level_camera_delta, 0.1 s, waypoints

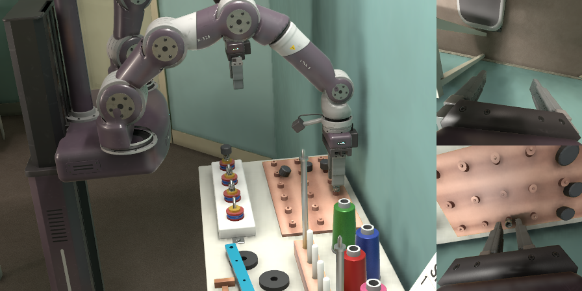R 223 739 1432, -1 100 0, -6 0 100, 29. L 7 655 1943, 0 100 0, -8 0 100, 94. Base. Camera 776, -3 41 91, 100 7 0

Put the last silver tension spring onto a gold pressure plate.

R503503500500499498500 L500500500 B500500500
